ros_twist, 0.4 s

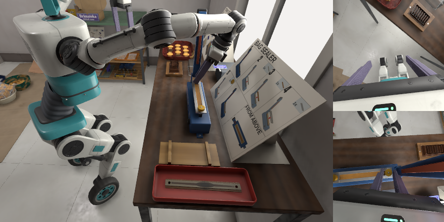R 447 -458 102, -21 33 -92, 84 54 0, 33. L 373 6 210, 0 0 -100, 0 -100 0, 128. Base. Camera -115 -870 504, 51 55 -66, 74 -67 1

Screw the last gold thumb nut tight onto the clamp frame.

right_twist: {linear: {x: 0.000, y: -0.001, z: 0.000}, angular: {x: 0.00, y: 0.00, z: -0.06}}
right_gripper: {position: 0.016}
left_twist: {linear: {x: 0.000, y: 0.000, z: 0.000}, angular: {x: 0.00, y: 0.00, z: 0.00}}
left_gripper: {position: 0.128}
cmd_vel: {linear: {x: 0.000, y: 0.000}, angular: {z: 0.000}}
